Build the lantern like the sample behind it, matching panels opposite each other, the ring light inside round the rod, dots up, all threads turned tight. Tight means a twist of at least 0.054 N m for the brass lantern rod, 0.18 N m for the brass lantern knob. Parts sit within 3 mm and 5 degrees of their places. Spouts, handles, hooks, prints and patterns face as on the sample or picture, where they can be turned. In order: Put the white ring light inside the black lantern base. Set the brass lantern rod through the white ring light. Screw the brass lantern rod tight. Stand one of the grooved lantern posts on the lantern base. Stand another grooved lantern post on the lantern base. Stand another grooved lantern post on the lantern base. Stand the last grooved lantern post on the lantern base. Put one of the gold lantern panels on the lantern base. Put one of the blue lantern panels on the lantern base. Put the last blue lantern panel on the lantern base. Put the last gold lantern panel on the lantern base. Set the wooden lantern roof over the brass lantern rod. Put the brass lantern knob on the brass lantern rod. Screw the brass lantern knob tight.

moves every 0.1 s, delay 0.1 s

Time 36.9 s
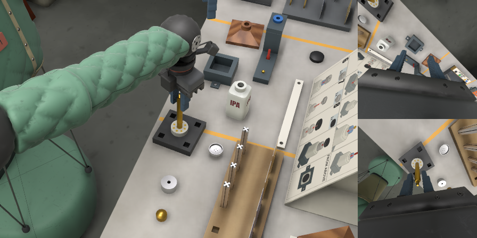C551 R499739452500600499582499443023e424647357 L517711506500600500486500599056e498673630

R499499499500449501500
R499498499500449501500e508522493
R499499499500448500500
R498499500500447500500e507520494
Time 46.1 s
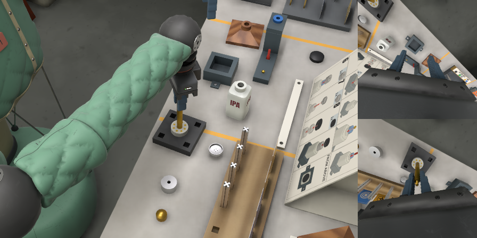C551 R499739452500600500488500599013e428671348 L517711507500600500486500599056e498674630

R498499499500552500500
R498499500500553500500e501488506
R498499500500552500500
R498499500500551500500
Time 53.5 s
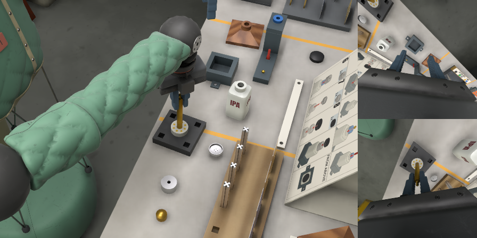C551 R499739451500600500595500531013e426661351 L517711506500600500486500599056e498674630

R498502500500552499500e502487509
R499502500500552499500
R499502500500552500500e502486510
R499502500500551500500
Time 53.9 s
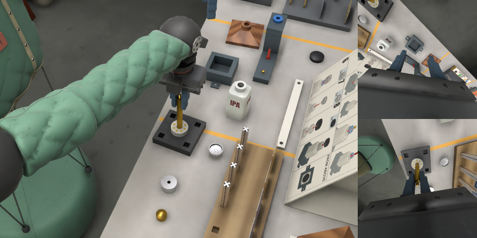C551 R499739452500600500584500446013e425651355 L517711506500600500486500599056e498674630

R498502500499552499500
R499503500499549499500e502485512
R499503500500544500500
R499503499500536500500e502489510
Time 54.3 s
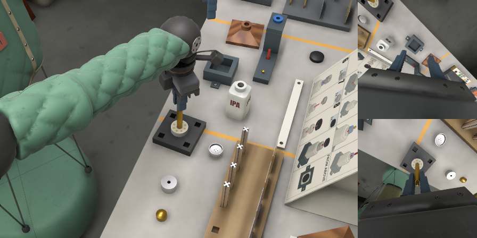C551 R499740452500600500525500403013e423644358 L517711506500600500486500599056e498674630

R499503499499529500500
R498502499499524500500
R499502499500521500500
R499502499499519500500
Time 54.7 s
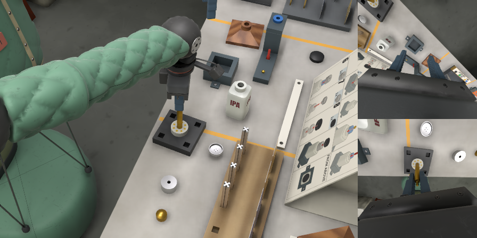C551 R499740452500600500482500402013e422640361 L517711507500600500486500599056e498674630

R498502499499518500500
R499502499500518500500e504495508
R499502499500518500500
R498502499499518500500
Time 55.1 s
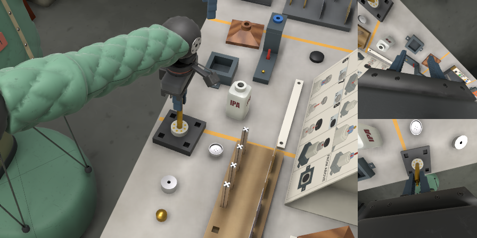C551 R499740452500600500456500410013e421636364 L517711507500600500486500599056e498674630

R498502499499518500500
R499502499500518500500
R499502499499518500500
R498502499499518500500
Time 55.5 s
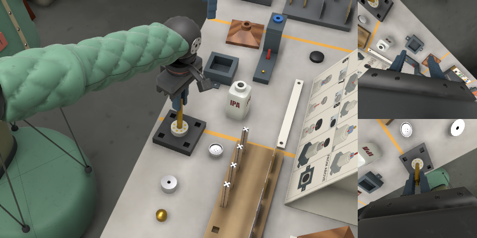C551 R499740452500600500433500426013e421632366 L517711506500600500486500599056e498674630

R498502499500519500500
R498502499499518500500
R498502499499518500500e507502504
R498502499500518500500e508510497
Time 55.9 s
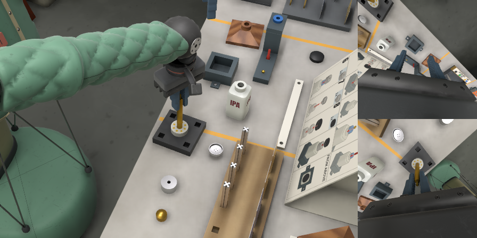C551 R499740452500600500415500447013e420630368 L517711507500600500486500599056e498674630

R498502499500518500500
R498502499500518500500
R498502499500518500500
R498502499500518500500
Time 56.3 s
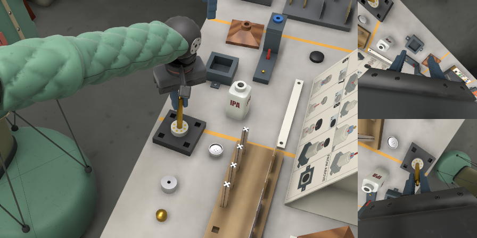C551 R499740452500600500404500473013e420629369 L517711507500600500486500599056e498673630

R498502499500513500500
R498502499500508500500
R498502499500507500500
R499499499500498500500
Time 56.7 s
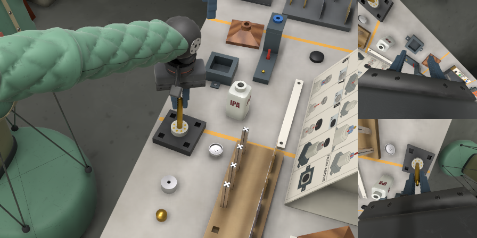C551 R499740452500600500401500489013e420627371 L517711507500600500486500599056e498673630

hold
hold
hold
hold
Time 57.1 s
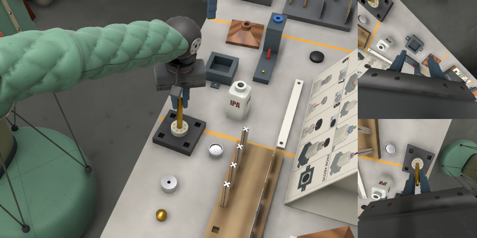C551 R499740452500600500401500488013e420627371 L517711506500600500486500599056e498673630

R498501499500504500500
R498502499500508500500
R498502499500506500500
hold
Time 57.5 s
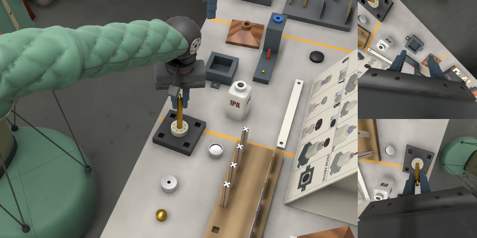C551 R499740452500600500400500495013e420626371 L517711507500600500486500599056e498673630

R498502499500501500500
hold
hold
R498503499500507500500
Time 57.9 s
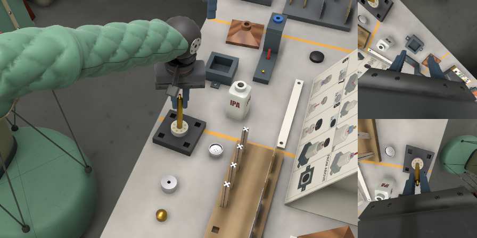C551 R499740452500600500400500496013e420626371 L517711507500600500486500599056e498673630

R498503499500514500500
R498503499500510500500
R498503500500504500500
hold
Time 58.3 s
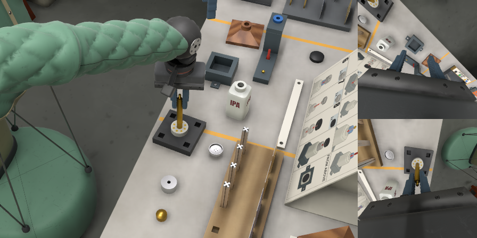C551 R499740452500600500400500509013e419624373 L517711507500600500486500599056e498673630

R498503499
R499499499500500500500
hold
hold
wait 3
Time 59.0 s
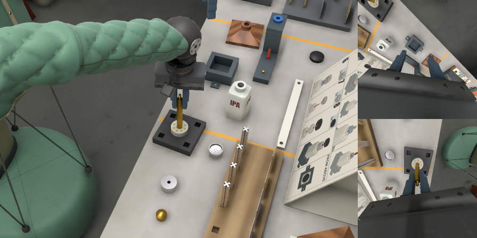C551 R499740452500600500400500509013e419624373 L517711507500600500486500599056e498673630

hold
hold
R499499499500500500517
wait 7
R498498500
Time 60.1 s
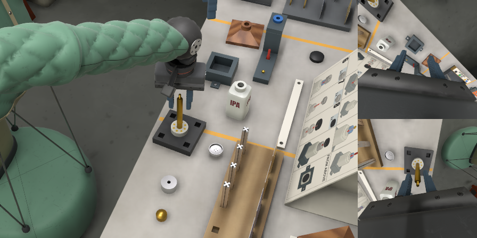C551 R499740451500600500400500509030e419624373 L517711506500600500486500599056e498673630

hold
hold
hold
R499495500
R498489500
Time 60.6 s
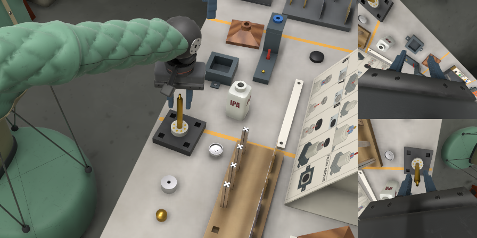C551 R499740452500600500400500509030e419624373 L517711507500600500486500599056e498673630

R498476499
R500465499500499499500
R504462497500495500500
R510466495500490500500
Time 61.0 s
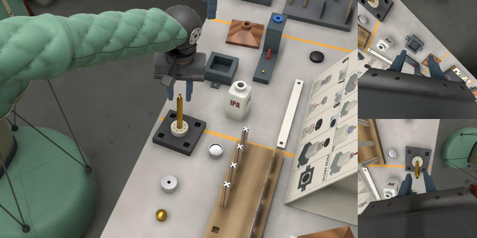C551 R499728452500600500400500507030e414621372 L517711506500600500486500599056e498673630

R514478493500485500500
R517489492500483500500
R518496492500482500500
R517500492500482500500
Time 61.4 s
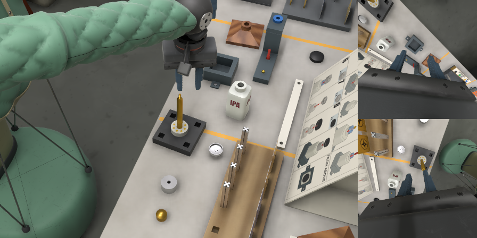C551 R506720449500600500401500484030e416626369 L517711506500600500486500599056e498673630

R516502492500482500500
R516504492500482500500
R517505492500482499500
R517506492500482499500
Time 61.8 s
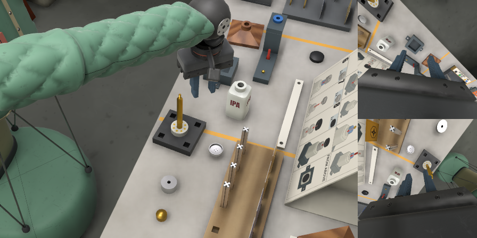C551 R513721446500600500408500461030e420631367 L517711506500600500486500599056e498673630

R517507492500482500500e518518500
R517508492500482500500
R517508493500483500500
R517508492500482499500
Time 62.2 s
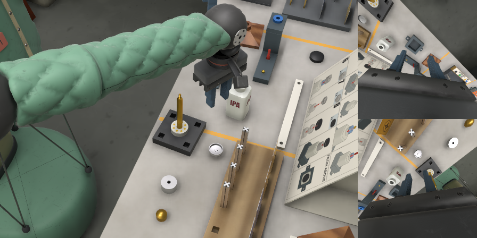C551 R522726442500600500424500435030e427639365 L517711507500600500486500599056e498673630

R517509492500482499500
R516509492500483500500
R517510492500482500500
R517510493500482499500
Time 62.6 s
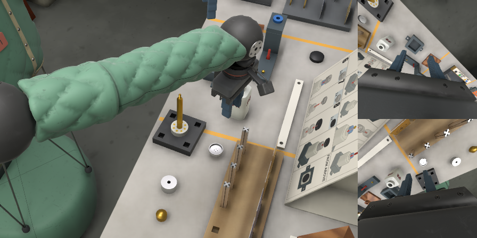C551 R529729439500600500442500419030e431645365 L517711506500600500486500599056e498673630

R516512492500483500500
R513513493500485500500
R508512496500491499500e513513504
R503510498
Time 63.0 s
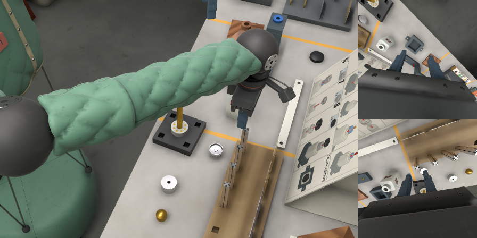C551 R537735436500600500464500407030e435652364 L517711507500600500486500599056e498673630

R499504499500499500500
hold
hold
hold
hold
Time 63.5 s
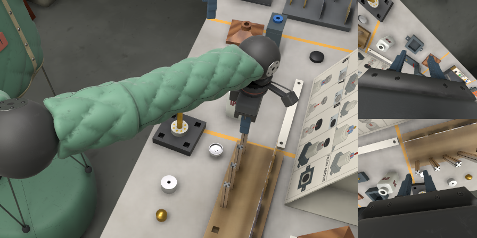C551 R538738436500600500467500405030e436653364 L517711507500600500486500599056e498673630

R499502499
R499507499
R499513499
R499516499
R499514499
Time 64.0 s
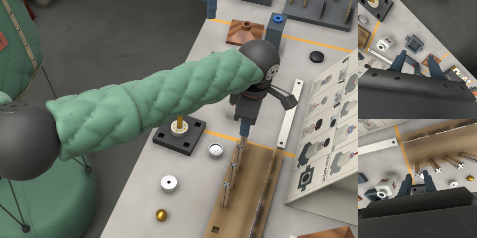C551 R538743435500600500467500405030e438655364 L517711507500600500486500599056e498673630

R498509499
R498503500
hold
R499499500
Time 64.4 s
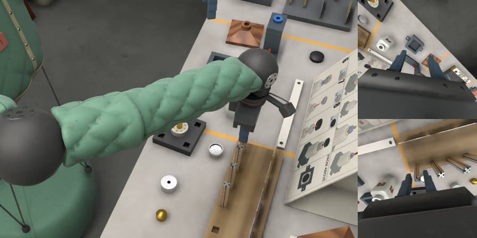C551 R538747435500600500467500405030e438657364 L517711506500600500486500599056e498673630

hold
R499499499500501499470
hold
R498498499500500500500
